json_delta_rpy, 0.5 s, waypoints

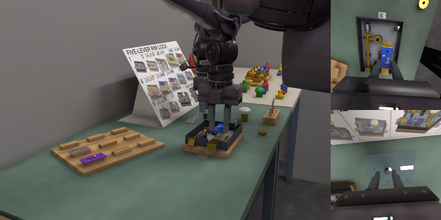R 539 -97 897, 0 0 -100, 38 -92 0, 34. L 320 78 918, 0 1 -100, -93 -37 -1, 29. Base. Camera -214 708 1208, 74 -61 -28, -64 -77 -2

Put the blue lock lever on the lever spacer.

{"right": {"position": {"x": 0.0, "y": 0.7, "z": 0.4}}, "left": {"position": {"x": 0.2, "y": 1.3, "z": -9.3}, "rotation": {"roll": 0.1, "pitch": 0.1, "yaw": 0.4}, "grip": 0.00}, "base": {"forward": -0.1, "left": 0.0, "turn_left": 0.0}}
